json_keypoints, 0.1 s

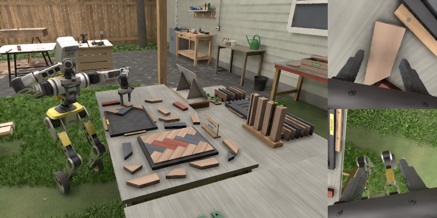R 381 -131 237, 0 0 -100, 0 -100 0, 60. L 324 327 41, -1 0 -100, -1 -100 0, 65. Base. Camera 1727 -748 749, -61 68 -41, 74 67 -1
{"right": {"points": [381.9, -130.8, 357.3, 381.4, -90.9, 237.3, 381.4, -170.5, 237.2]}, "left": {"points": [324.7, 327.3, 160.9, 323.4, 285.0, 40.8, 324.1, 369.7, 40.9]}, "base": [0.0, 0.0, 0.000]}

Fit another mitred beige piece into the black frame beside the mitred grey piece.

{"right": {"points": [381.9, -130.8, 357.1, 381.4, -90.8, 237.2, 381.4, -170.5, 237.1]}, "left": {"points": [324.6, 327.3, 150.0, 323.6, 285.0, 30.0, 324.2, 369.7, 30.0]}, "base": [0.2, 0.0, 0.000]}
